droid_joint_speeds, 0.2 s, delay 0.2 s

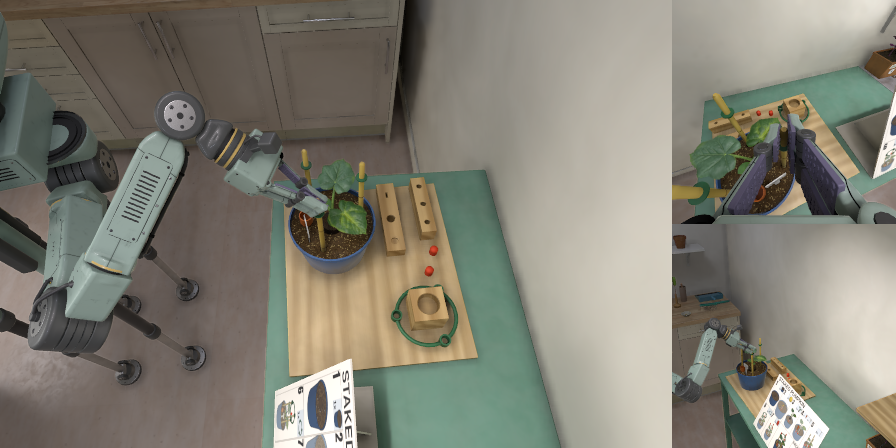R joints 89 95 -52 124 -112 96 60, 674 -264 292, 68 -41 -61, -52 -85 0, 8. Torso joints 588. Base. Camera 637 -648 881, 9 49 -87, 97 -25 -4

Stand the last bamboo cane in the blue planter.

[0.00, 0.00, 0.00, 0.00, 0.00, 0.00, 0.00, 0.80, 0.000, 0.000, 0.000, 0.00]
